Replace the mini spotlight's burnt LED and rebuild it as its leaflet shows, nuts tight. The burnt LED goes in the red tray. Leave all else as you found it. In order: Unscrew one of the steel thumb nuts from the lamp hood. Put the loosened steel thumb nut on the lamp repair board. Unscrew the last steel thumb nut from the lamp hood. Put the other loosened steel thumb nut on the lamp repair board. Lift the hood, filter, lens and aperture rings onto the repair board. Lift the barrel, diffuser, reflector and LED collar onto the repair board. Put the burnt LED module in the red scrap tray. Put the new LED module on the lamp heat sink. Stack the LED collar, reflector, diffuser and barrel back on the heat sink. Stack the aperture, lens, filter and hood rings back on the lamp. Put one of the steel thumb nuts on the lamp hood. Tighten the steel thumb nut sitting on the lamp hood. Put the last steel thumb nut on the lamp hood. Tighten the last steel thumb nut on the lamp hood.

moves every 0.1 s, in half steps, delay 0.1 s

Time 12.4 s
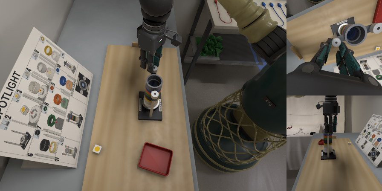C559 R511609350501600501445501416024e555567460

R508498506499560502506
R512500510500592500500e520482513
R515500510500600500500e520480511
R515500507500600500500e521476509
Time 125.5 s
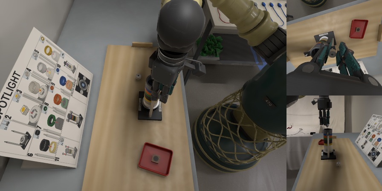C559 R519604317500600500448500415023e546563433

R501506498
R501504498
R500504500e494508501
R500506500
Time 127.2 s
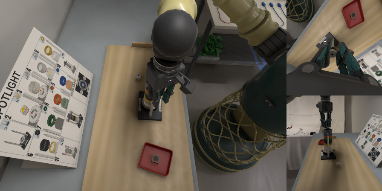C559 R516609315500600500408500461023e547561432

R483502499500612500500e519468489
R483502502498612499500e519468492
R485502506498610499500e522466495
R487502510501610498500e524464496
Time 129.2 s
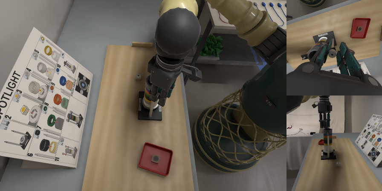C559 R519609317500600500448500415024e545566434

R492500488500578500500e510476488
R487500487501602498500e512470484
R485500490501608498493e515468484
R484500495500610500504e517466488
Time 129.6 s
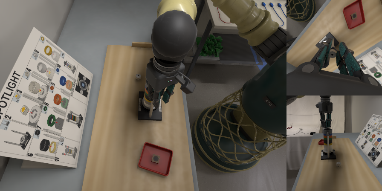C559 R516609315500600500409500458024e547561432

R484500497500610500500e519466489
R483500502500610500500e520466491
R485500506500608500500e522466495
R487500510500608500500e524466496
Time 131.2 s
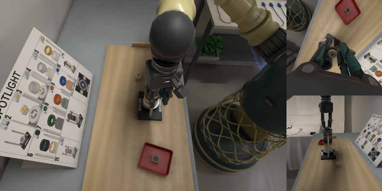C559 R516609315500600499407500464030e548559431

R515500510500394500497e484532513
R510500510500424500500e490524510
R505500504500466500500
R499500494500520500490
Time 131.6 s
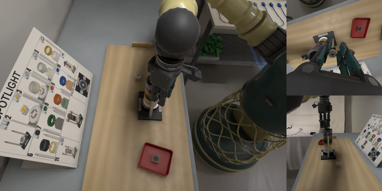C559 R519609318500600500448500415027e545566434

R493498489500570500500e509478489
R489498488501598498500e512470484
R486498489501608498500e515466484
R483498492500610500500e517466485
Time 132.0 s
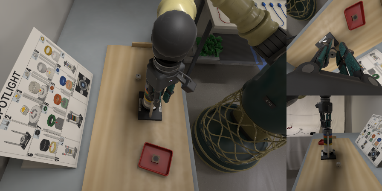C559 R517609316501600500411500454024e547562432

R483498496500610500500e519466489
R483498502502610501500e520466491
R483498505502610501500e522466492
R485498509500608500500e523466493
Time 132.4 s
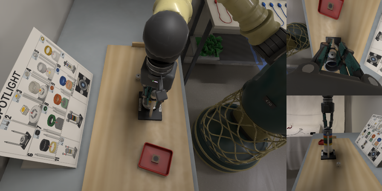C559 R512609315500600500407500536024e550555430

R488498511500610500500e527462496
R493498509501584498500e521470496
R499498504503538500504e510486498
R502498501502510501500
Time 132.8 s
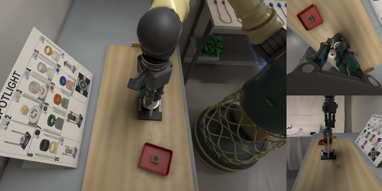C559 R510609318500600499450500587024e555548429

hold
hold
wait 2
R506498492501454498510
R513498487500406500506e477530500
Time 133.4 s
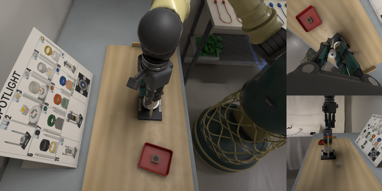C559 R510609318499600500452500588024e556548429

R516498487500390500500e473538504
R517500491500390500500e475538506
R519500495500390500500e478534505
R520498498500390500500e480534509
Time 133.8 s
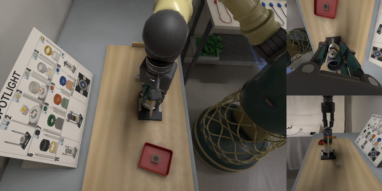C559 R513609315500600500404500530030e551555430

R519498502500392500500e481534511
R518500507500392500500e483532512
R517500508500392500500e484532513
R514500511500400500497e486532514
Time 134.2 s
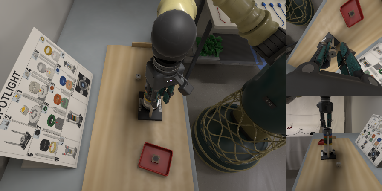C559 R517609316500600500414500449030e547562432

R507500508500436500500
R502500501500482500487
R498498493500536500500
R492498488500582500500e510476488
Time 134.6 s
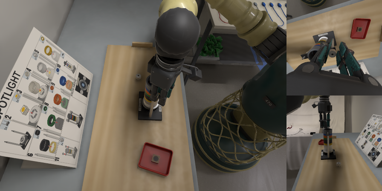C559 R519609317500600500447500415024e545566434

R487500487501602498500e512472484
R485500490501608498500e515468484
R484498495500610500500e517466488
R484498497500610500500e519466489
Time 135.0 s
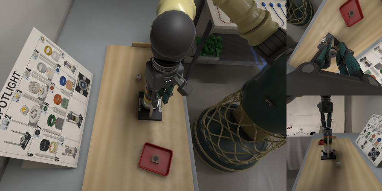C559 R516609315500600500405500470024e548560431

R483498502500610500500e520466491
R483498505500610500500e522466492
R485500509501610498500e523464493
R488500511501606498507e525464494
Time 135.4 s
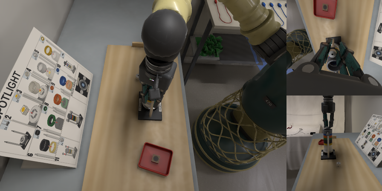C559 R512609316500600499414500551024e552553430

R494498508502572501500e517476498
R499498502502524501510e507492498
R505498494500468500506
R509500489500418500500e480526502
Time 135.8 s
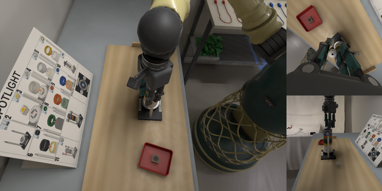C559 R510609317500600500451500587034e556548429

R513500490502394501500e473536502
R516502490502390501500e476536504
R519500492500392500500e479534507
R520498498500392500500e480534509
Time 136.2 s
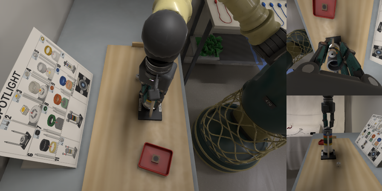C559 R513609315500600500406500533030e551554429

R519500502500390500500e480534512
R519500505500390500500e483534515
R517500508500394500500e486532514
R514500511500396500497e486532514
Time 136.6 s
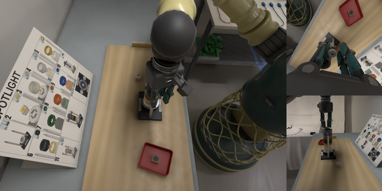C559 R517609316500600500412500452030e547562432

R508500509500428500500e490522512
R503502502500472500487
R499500494500526500500
R493498489500574500500e510478488
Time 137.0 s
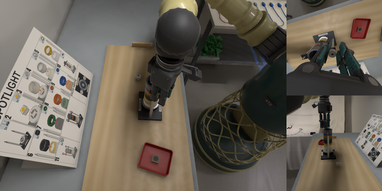C559 R519609317500600500448500415024e545566434

R489500488501600498500e512472484
R486500489501608498500e515468484
R483500492500610500500e517466488
R483500496500610500500e519466489
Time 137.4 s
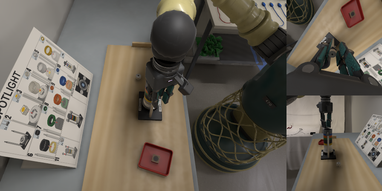C559 R516609315500600500406500466024e547561431

R482500501500610500500e520466491
R483500505500608500500e522466495
R485500509500610500500e524466496
R488498511500610500507e525464497
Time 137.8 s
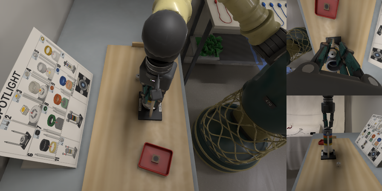C559 R512609316500600500412500547024e552553429

R493498509502580501500e518474497
R498500503503534500510e508488496
R504498495500480500506
R507498491500428500500e483522502
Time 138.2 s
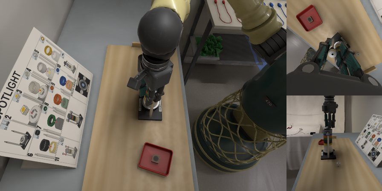C559 R510609317500600500451500587034e555548429

R512500489502398501500e475534503
R514502488500390500500e475536503
R519500492500390500500e478534505
R521498496499390502500e481534508
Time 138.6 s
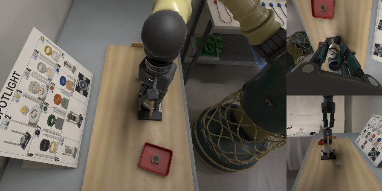C559 R512609315500600500407500538030e551554429

R520500501500390500500e481534511
R519500505500390500500e483534512
R517500508500392500500e484532513
R514500511500394500500e486532514
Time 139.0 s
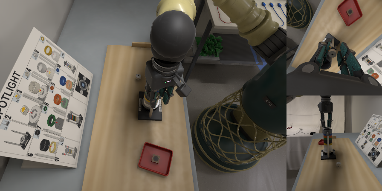C559 R517609316500600500410500456030e547561432

R510500510500420500500e490524512
R505502504500462500500e495512506
hold
R501498498
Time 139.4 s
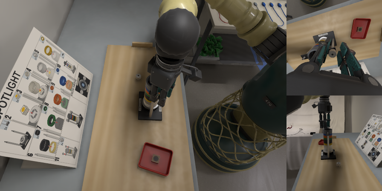C559 R519609318500600500448500414030e545566434

hold
R498500496500524500487
R495500491500566500500e507480491
R489498488500596500500e511474486
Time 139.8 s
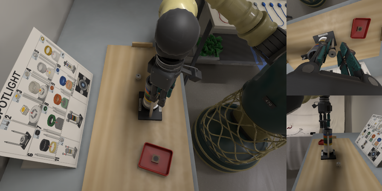C559 R518609317500600500443500418026e545566434

R486498489500608500500e514468486
R483498492500610500500e517466485
R483498496500608500492e519466489
R482498501501610498500e519466489
